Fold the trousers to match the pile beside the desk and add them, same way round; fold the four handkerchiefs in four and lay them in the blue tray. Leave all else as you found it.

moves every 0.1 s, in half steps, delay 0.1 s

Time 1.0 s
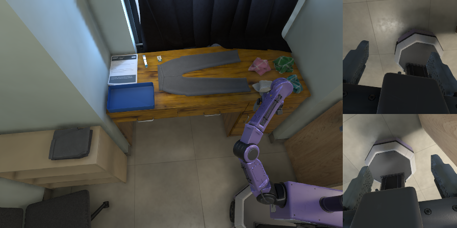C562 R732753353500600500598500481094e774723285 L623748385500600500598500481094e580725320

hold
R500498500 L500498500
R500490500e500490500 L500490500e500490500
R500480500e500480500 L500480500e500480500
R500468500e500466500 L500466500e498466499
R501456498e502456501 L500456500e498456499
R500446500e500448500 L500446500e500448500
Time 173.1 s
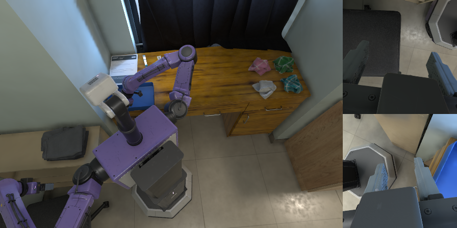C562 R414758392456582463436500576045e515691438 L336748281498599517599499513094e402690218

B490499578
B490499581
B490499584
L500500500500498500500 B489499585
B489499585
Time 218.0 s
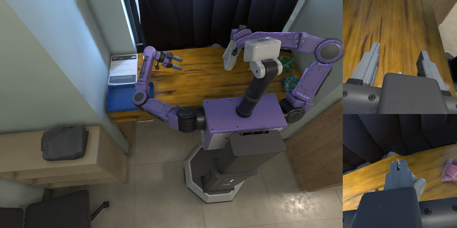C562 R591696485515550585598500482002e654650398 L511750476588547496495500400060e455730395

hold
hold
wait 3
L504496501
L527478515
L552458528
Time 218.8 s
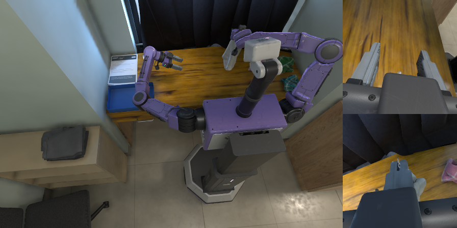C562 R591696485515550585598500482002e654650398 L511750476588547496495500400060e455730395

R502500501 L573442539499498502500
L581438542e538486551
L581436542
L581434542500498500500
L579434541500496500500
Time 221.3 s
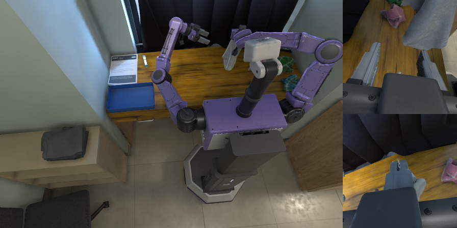C562 R591696485515550585598500482002e654650398 L552718498588548499499500400060e482715421

hold
hold
hold
R501500504500488500500
R501498511500474500500
R501498515502464501500
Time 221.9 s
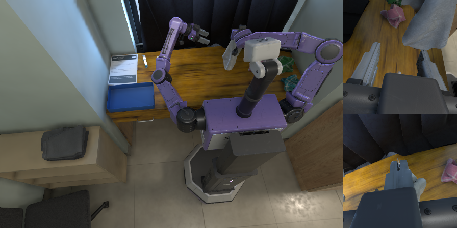C562 R591696485514550585599500483002e655651398 L552718498588547499499500400060e482715421

R503498516502460501500
R504498514502460501500e576546513
R502498513500460500500e571550513
R500498513500460500500
R500500513500460500500
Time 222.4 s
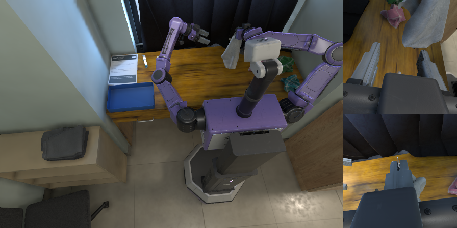C562 R591695488490550586599500511002e670659401 L552717498588548499499500400060e482715421

R500500513500460500500
R502498513500460500500
R503498511500458500500
R503498511500458500500
R503498511502460501500
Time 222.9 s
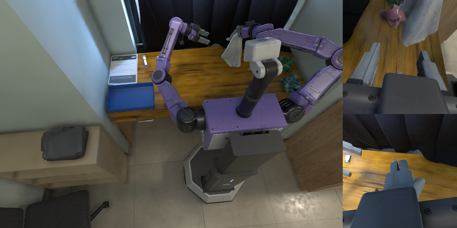C562 R591695491466551579592500540002e681669402 L552718498588548499499500400060e482715421

R503498511500460500500
R501498509500460500500
R501498509500460500500
R503498509502460501500
R503498509502460501500
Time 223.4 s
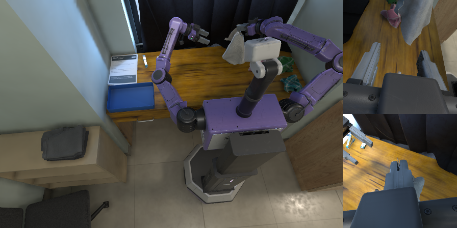C562 R591695493444551565576500565002e687678404 L552718498588548499499500400060e482715421

R504498508502460501500
R504498508502458501500
R504498508500458500500
R504498506500462500500
R503498503502472501500
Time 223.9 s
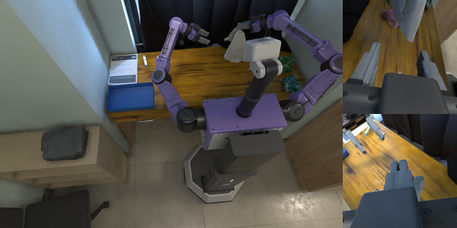C562 R592694495427550546554500584002e688686409 L552717498588548499499500400060e482715421

hold
hold
hold
hold
hold
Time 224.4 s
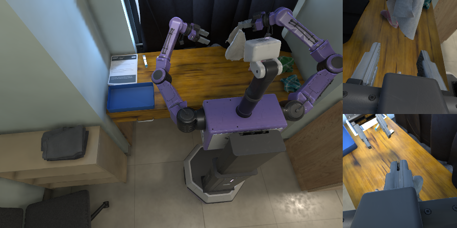C562 R593694495422549538543499590002e687689412 L552717498588548499499500400060e482715421

hold
hold
hold
hold
hold
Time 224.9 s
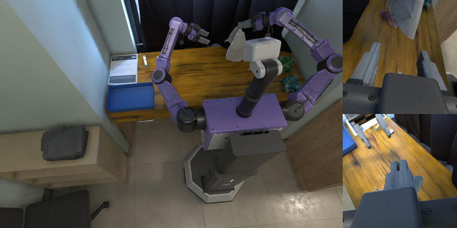C562 R593694495422550538543499590002e687689412 L552718498588548499499500400060e482715421

hold
hold
hold
hold
hold
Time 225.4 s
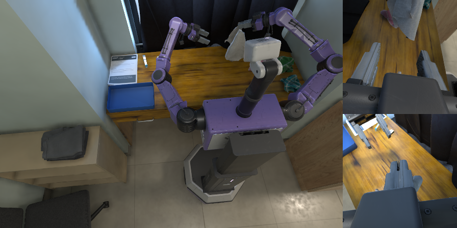C562 R593694495422550538543499590002e687689412 L552718498588548499499500400060e482715421

hold
hold
hold
hold
hold
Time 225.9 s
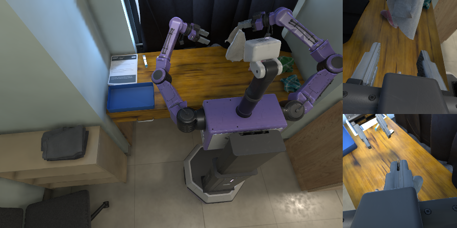C562 R593694495422550538543499590002e687689412 L552718498588548499499500400060e482715421

hold
hold
hold
hold
hold
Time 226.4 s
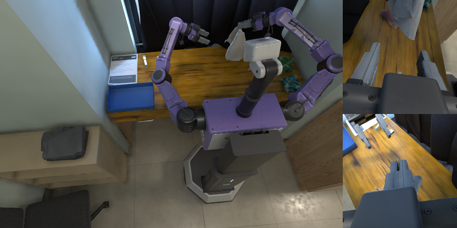C562 R593694495422550538543499590002e687689412 L552718498588548499499500400060e482715421

hold
hold
hold
L524504491500488500484
L548506482501474498500
L568508474501464498500
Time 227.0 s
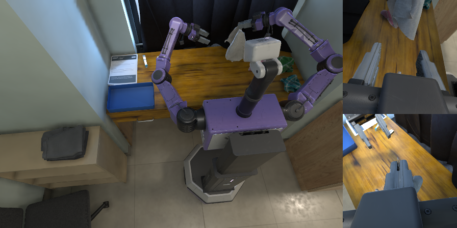C562 R593694495422550538543499590002e687689412 L554718497588548502502499400044e479716419

L570506473501462498500e456516473
L571506471501462498500e467510479
Re499506504 L571508475501464498500
L569506489503474499500
L566508503
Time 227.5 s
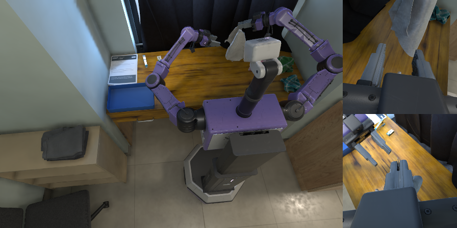C562 R593694495422550538543499590002e687689412 L568720492585547524527500404044e472718415

L563506514
L559508520
L542506514
L521502507
hold
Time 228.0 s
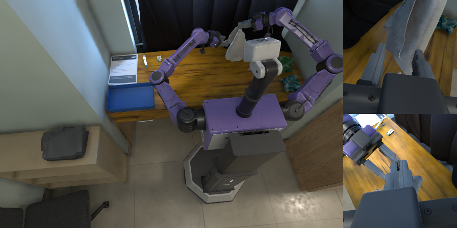C562 R593694495422550538543500590002e687690412 L581721495584547529533500405044e479716419

hold
hold
hold
hold
hold
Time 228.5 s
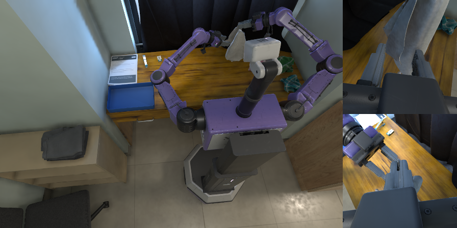C562 R593694495422550538543499590002e687690412 L582721495584547529533500406044e479716420

hold
hold
hold
hold
hold
hold
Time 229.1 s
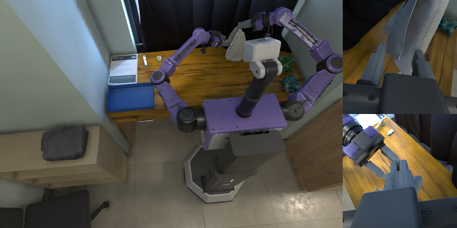C562 R593694495422550538543499590002e687690412 L581721495584546529533500406044e479716420

hold
hold
L500500500500500500486
L506500502498498499500
L509498503497498501460
L509498503497498501470
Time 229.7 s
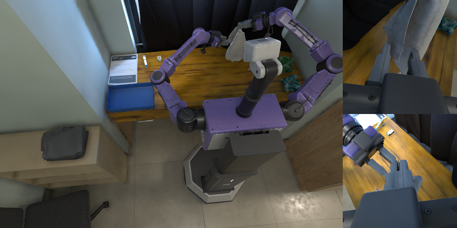C562 R593694495422550538543499590002e687690412 L582721495583547529533500406015e480716420

hold
hold
hold
hold
hold
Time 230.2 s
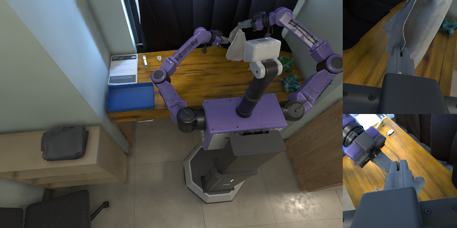C562 R593694495422550538543499590002e687690412 L583721495583547530534499406002e481715420

hold
hold
hold
hold
hold
